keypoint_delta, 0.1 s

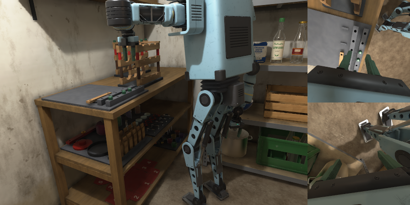R 559 740 1333, -14 99 -4, -93 -14 -34, 110. L -142 117 1149, 0 100 1, 88 0 -47, 41. Base. Camera 1172, -1 32 95, 100 4 0

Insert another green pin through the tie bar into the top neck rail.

L496537461500499500500499499 B500500500
